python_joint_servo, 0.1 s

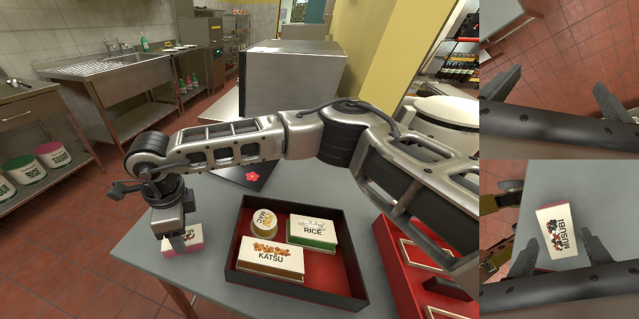R joints 90 -3 -95 90 -90 84 -5, 351 100 59, 0 0 -100, 99 15 0, 64. L joints 117 79 -90 102 -79 115 -130, 360 420 251, 0 0 -100, -43 90 0, 110. Torso joints 405. Base. Camera 126 -9 430, 78 -8 -62, -10 -99 0
right.servo_j([1.564, -0.049, -1.666, 1.572, -1.577, 1.474, -0.095])
right.gripper.move(0.064)
left.servo_j([2.042, 1.382, -1.562, 1.774, -1.378, 2.013, -2.262])
left.gripper.move(0.110)
torso.move(0.405)
base.move(0.000, 0.000, 0.000)

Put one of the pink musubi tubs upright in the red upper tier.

right.servo_j([1.526, -0.050, -1.703, 1.565, -1.615, 1.439, -0.095])
